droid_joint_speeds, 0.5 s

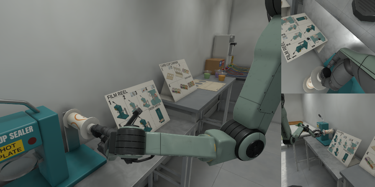R joints -58 8 98 126 84 38, 541 311 957, 100 6 2, 4 -41 -91, 21, tips 20 27 149, 21 80 149, 8 54 76, -14 51 67. Torso joints 687. Base. Camera 49 597 1297, 66 -69 -32, -72 -69 -1

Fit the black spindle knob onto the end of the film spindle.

[0.32, -0.34, 0.48, 0.89, -0.86, 0.80, 0.95, 0.002, 0.002, 0.000, 0.000, 0.000, 0.000, 0.000, 0.000, 0.000, 0.000, 0.000, 0.000, 0.000, 0.000, 0.000, 0.000]
